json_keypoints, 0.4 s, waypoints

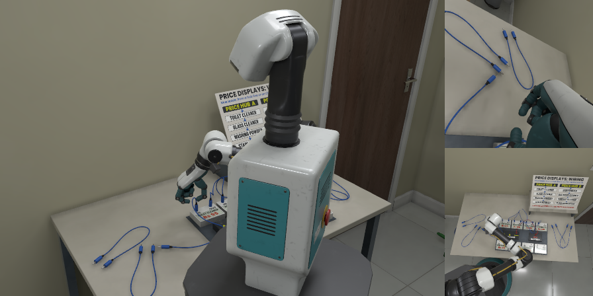R 380 -365 132, -10 -14 -99, 82 56 -16, 9, tips 18 29 107, 18 64 108, 7 43 74, -10 40 66, -21 39 60. Base. Camera -208 699 899, 38 -82 -42, -91 -42 2
{"arm": {"points": [392.3, -348.3, 250.3, 368.1, -373.2, 134.5, 392.2, -356.8, 129.7], "thumb": [17.5, 29.2, 106.9], "index": [17.5, 64.1, 107.9], "middle": [6.5, 43.3, 74.1], "ring": [-9.9, 40.5, 66.4], "little": [-21.1, 39.5, 59.5]}, "base": [0.0, 0.0, 0.000]}

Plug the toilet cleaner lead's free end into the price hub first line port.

{"arm": {"points": [391.7, -349.8, 249.7, 367.7, -374.5, 133.9, 391.7, -358.2, 129.1], "thumb": [17.5, 29.3, 106.9], "index": [17.4, 63.9, 107.9], "middle": [6.5, 43.3, 74.3], "little": [-20.9, 39.6, 59.5]}, "base": [-24.7, -25.6, 0.088]}
